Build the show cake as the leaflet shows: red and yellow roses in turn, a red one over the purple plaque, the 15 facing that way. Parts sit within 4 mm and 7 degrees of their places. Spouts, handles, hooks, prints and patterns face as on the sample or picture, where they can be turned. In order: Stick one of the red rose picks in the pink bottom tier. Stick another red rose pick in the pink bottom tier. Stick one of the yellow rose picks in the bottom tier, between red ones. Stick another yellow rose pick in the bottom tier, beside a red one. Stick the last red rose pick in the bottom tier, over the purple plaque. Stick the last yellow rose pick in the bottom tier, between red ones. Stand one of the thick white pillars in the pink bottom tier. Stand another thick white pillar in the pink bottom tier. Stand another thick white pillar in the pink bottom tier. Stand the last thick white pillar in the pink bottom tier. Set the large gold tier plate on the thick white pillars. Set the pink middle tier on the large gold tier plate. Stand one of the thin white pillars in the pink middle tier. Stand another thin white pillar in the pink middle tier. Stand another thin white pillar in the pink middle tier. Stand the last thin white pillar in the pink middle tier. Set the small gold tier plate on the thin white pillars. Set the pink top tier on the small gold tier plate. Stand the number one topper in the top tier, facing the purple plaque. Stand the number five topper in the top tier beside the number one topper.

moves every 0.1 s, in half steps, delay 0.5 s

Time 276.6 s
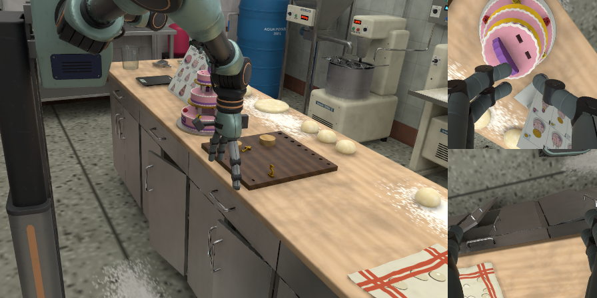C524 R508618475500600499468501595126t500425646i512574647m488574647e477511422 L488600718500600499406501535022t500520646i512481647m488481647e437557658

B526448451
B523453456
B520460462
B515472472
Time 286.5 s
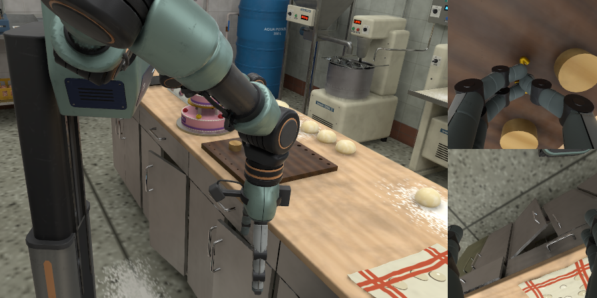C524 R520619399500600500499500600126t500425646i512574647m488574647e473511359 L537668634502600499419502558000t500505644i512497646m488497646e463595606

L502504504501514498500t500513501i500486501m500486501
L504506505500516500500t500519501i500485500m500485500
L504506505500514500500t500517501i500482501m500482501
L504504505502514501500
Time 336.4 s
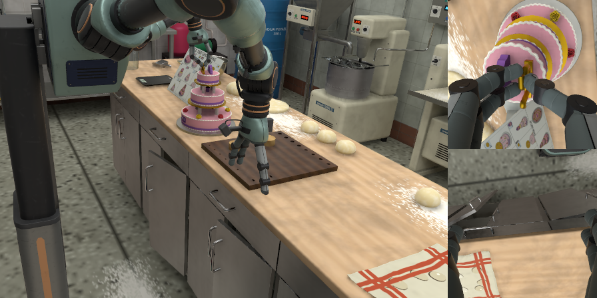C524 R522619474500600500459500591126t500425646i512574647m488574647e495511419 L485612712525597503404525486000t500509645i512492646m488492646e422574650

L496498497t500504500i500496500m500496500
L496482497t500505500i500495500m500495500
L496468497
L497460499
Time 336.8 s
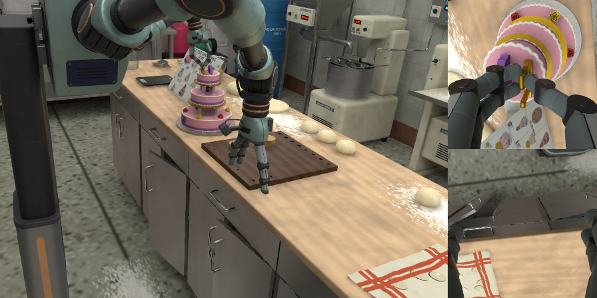C524 R523619475500600500459500591126t500425646i512574647m488574647e495511419 L485611712525597502404525486002t500510645i512491646m488491647e422573650

L496460497
L496462497
L497464499
L497478499
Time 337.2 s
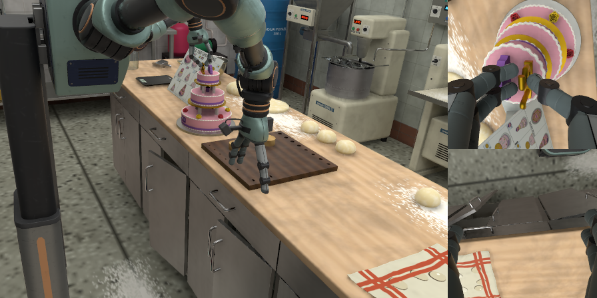C524 R523619475500600500459500591126t500425646i512574647m488574647e495511418 L485611712524597502404524485011t500514645i512487646m488487647e422573650

hold
hold
L494498497t500505500i500495500m500496500
L491498496t500513500i500487500m500487500
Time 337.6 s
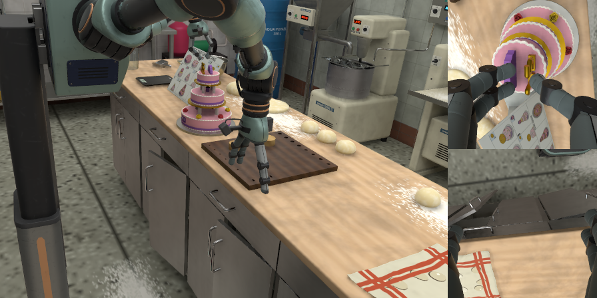C524 R522619475500600500459500591126t500425646i512574647m488574647e495511418 L484603712524597502404524485015t500517645i512485646m488485647e423570651

L488498495t500514500i500486500m500486500
L488498495m500489500
L486498496
L489498497
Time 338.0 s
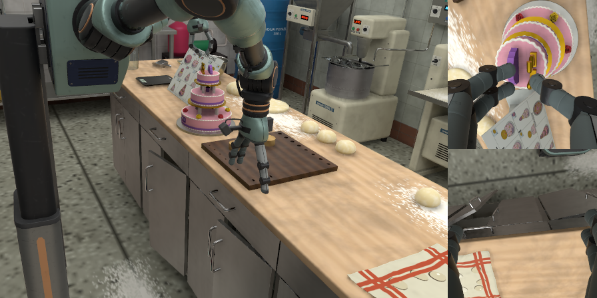C524 R523619475500600500459500591126t500425646i512574647m488574647e495511418 L484600712524597502404524485015t500517645i512485646m488484647e423569651

L492498498i500499500
hold
hold
hold
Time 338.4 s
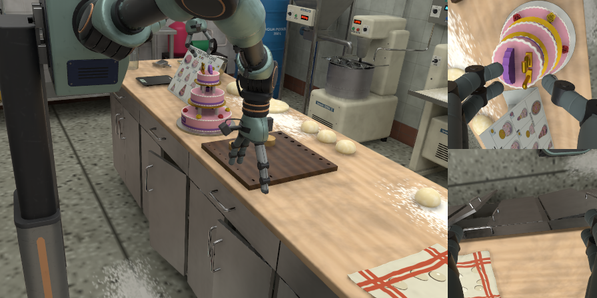C524 R522619475500600500459500591126t500425646i512574647m488574647e495511418 L482600711524597502404524486042t500530645i512471646m488471647e421570652

L500500496499490503500
L501500493499478503500
L501498490500464504500
L502496487498454505500
L506494485497444506500
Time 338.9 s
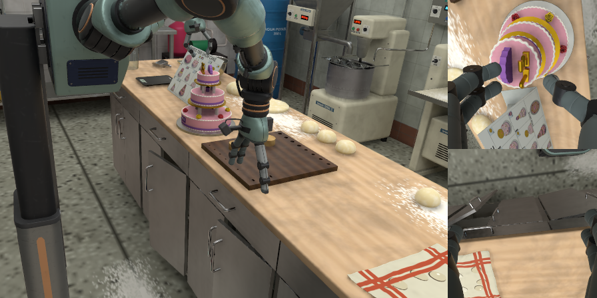C524 R522619475500600500459500591126t500425646i512574647m488574647e495511419 L481600711524597502404524485045t500531645i512470646m488470647e420571652

L506494485497438506500
L506492485495436507500
L507494485494436506500
L506500485494436506500
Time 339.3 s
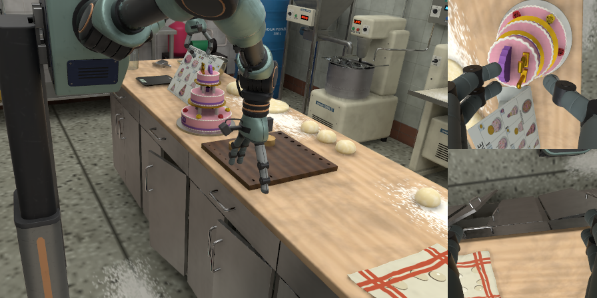C524 R522619475500600500459500591126t500425646i512574647m488574647e495511419 L482600710521598505407522471045t500531645i512470646m488470647e420572651

L504504486493436504500
L501508490493436504500
L501510493493436504500
L500512496492436502500
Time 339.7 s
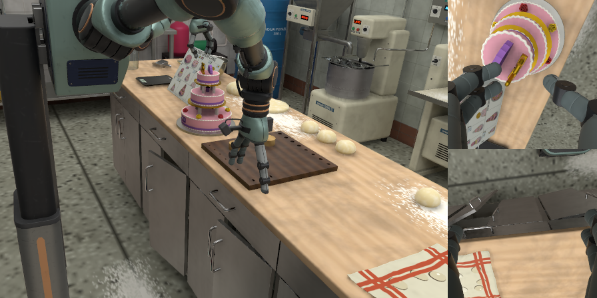C524 R522619475500600500459500591126t500425646i512574647m488574647e495511419 L483599708513599510429516432045t500531645i512470646m488470647e425573649

L498512496491436500500
L499512498492438498500
L499512498492444498500
L497508499495454498500
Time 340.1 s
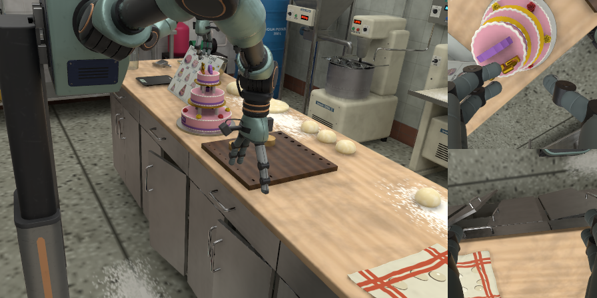C524 R523619475500600500459500591126t500425646i512574647m488574647e495511418 L484600705504600509469510406045t500531645i512470646m488470647e431572647

L496506497496464500500
L498502496497480499500
hold
hold
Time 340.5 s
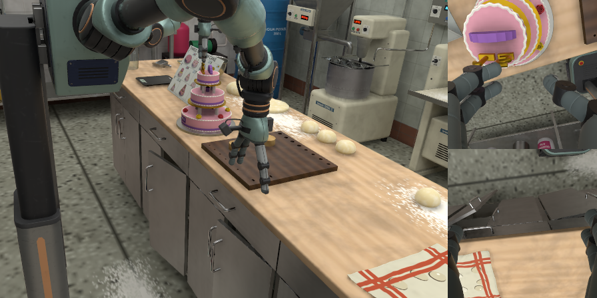C524 R523619475500600500459500591126t500425646i512574647m488574647e495511418 L485604705500600503516503401045t500531645i512470646m488470647e434569646

hold
B503503499
B511512495
B521524489
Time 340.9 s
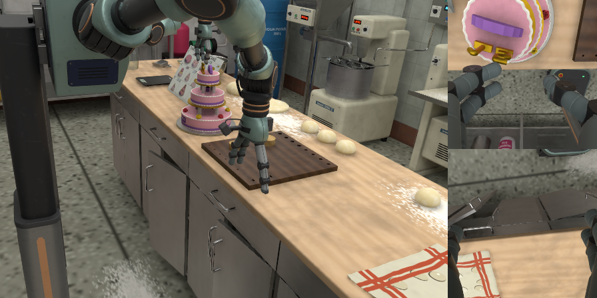C524 R522619475500600500459500591126t500425646i512574647m488574647e495511418 L485605704500600500542500409045t500531645i512470646m488470647e435568646

L501506511 B530533485
B535537484
B534536484
B527529486
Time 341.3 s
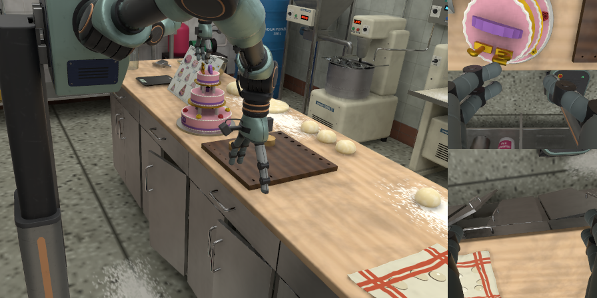C524 R523619475500600500459500591126t500425646i512574647m488574647e495511419 L486605705500600500542500409045t500531645i512470646m488470647e435568647

B517518491
hold
hold
hold
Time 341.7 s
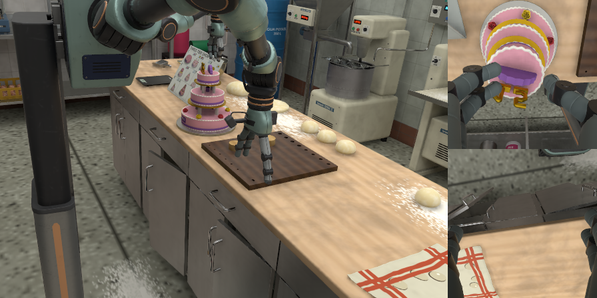C524 R527619489500600500463500593126t500425646i512574647m488574647e497510433 L500606720500600500538500407045t500531645i512470646m488470647e446567662

hold
hold
hold
hold
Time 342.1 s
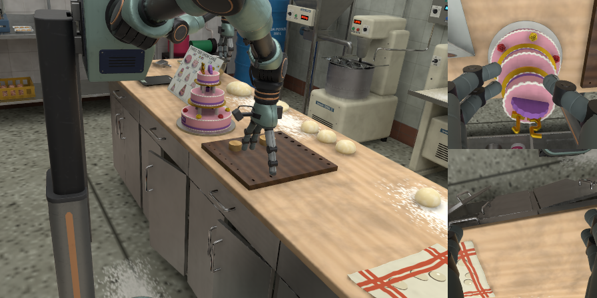C524 R530619497500600499465500594126t500425646i512574647m488574647e497513439 L509606728500600499535499406045t500531645i512470646m488470647e453568673

hold
hold
hold
L496514493
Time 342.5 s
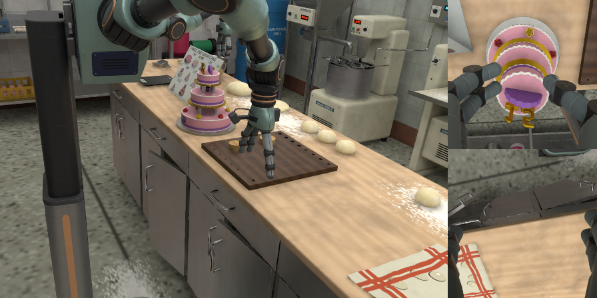C524 R529619493500600500465500594126t500425646i512574647m488574647e498511440 L507605725500600500536500407045t500531645i512470646m488470647e453567671

L501540497
L503564498
L502578499
L498584497
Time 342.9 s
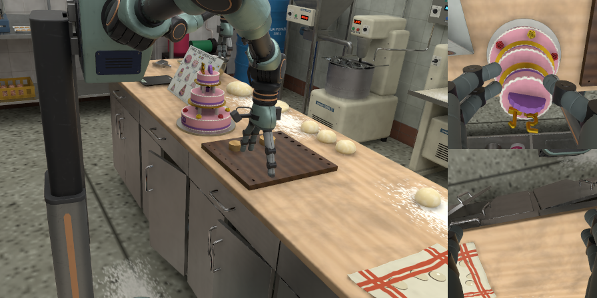C524 R529619495500600500465500594126t500425646i512574647m488574647e498511440 L508605726500600500535500406045t500531645i512470646m488470647e453568672

L495576496
L495560496
L498540497
L499518498
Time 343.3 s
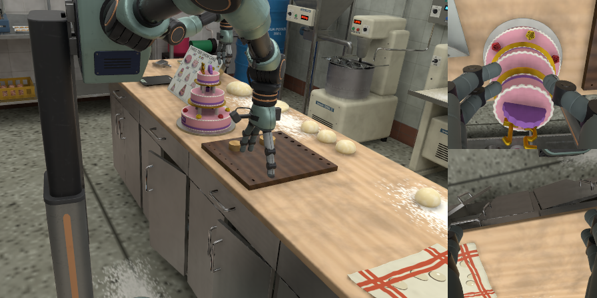C524 R529619495500600500465500594126t500425646i512574647m488574647e498511440 L508615726500600500535500406045t500531645i512470646m488470647e453571671

hold
hold
hold
hold
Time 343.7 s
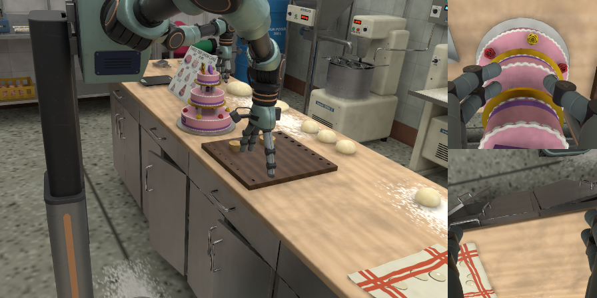C524 R529619495500600500465500594126t500425646i512574647m488574647e498511440 L508631725500600500536500407045t500531645i512470646m488470647e452576669

hold
L496496498
hold
hold
L493496497
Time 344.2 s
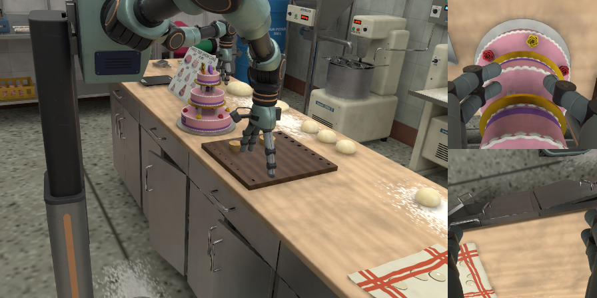C524 R529619495500600500465500594126t500425646i512574647m488574647e498511440 L508633725500600500535500407045t500531645i512470646m488470647e452576669

L490496492
L489498490
L490498492
hold
hold
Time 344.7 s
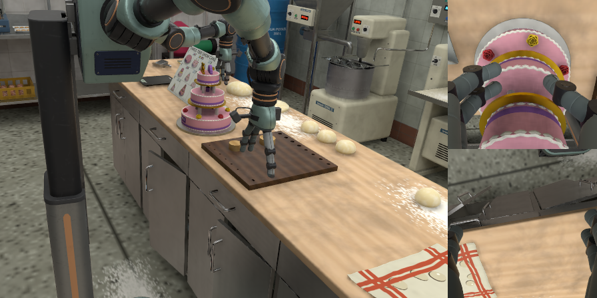C524 R529619495500600500465500594126t500425646i512574647m488574647e498511440 L508633725500600500536500407045t500531645i512470646m488470647e452576669

L502496503
L505492508
L505478508
L503460505
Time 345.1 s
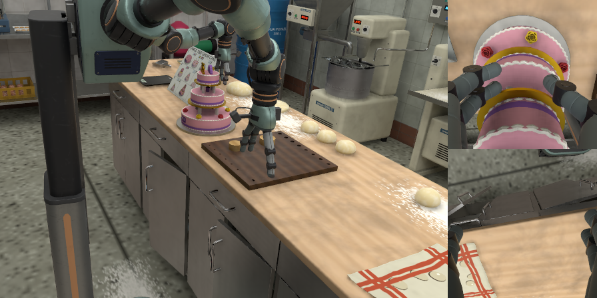C524 R529619495500600500465500594126t500425646i512574647m488574647e498511440 L506632724500600500535500406045t500531645i512470646m488470647e449579669

L501438502
L498422501
L496416500
L494424499
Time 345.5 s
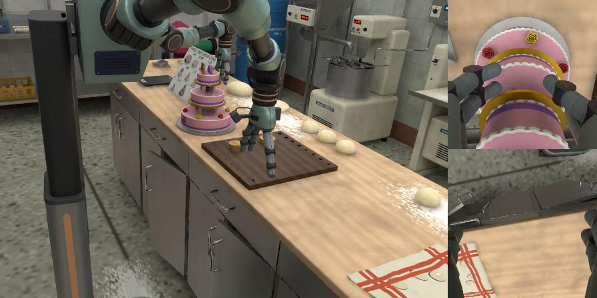C524 R529619495500600500465500594126t500425646i512574647m488574647e498511440 L508631725500600500536500407045t500531645i512470646m488469647e452576669

L496444498
L498462497
L498482497
hold
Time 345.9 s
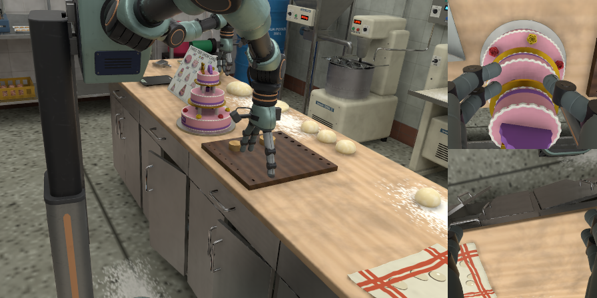C524 R529619495500600500465500594126t500425646i512574647m488574647e498511440 L509620726500600500535500406045t500531645i512470646m488469647e452572670

L497498499
hold
L500498496t500503500i500497500m500498500
L506500484
